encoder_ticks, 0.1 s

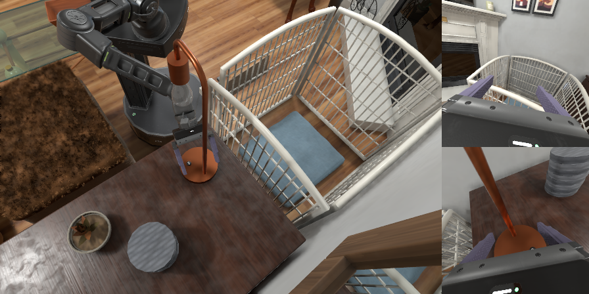R joints -60 -54 -96 113 49 -48 82, 372 -721 63, 38 -64 -67, -86 -51 0, 110. L joints -8 -12 -24 142 105 27 28, 523 209 264, 85 -40 -33, -44 -90 -6, 110. Torso joints 582. Camera 441 -1070 928, -1 44 -90, 99 14 6
1367,1436,956,3335,2609,1506,2978,110,1959,1908,1770,3665,3241,2360,2367,110,582

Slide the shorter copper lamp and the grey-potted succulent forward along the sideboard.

1449,1464,1011,3442,2616,1483,3015,110,1959,1908,1769,3665,3241,2360,2367,110,582
